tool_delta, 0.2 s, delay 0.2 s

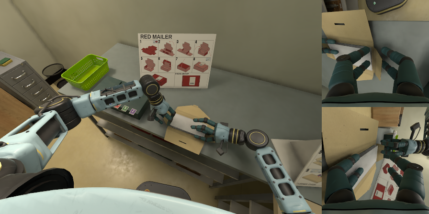R 164 538 261, -84 37 40, -35 -93 13, 64, tips 19 -42 131, 19 39 132, -19 39 132, -19 -38 132. L 25 558 320, 32 94 -15, -86 35 38, 23, tips 19 20 131, 19 -20 131, -19 -20 131, -19 20 131. Base. Head 10 54. Camera 1395, 0 81 58, 100 0 0

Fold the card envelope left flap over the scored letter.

R500500500500500500517t500492499i500509500m500509500r500490500 L500500500500500500501t500500500i500500500m500500500r500501500 B500500500
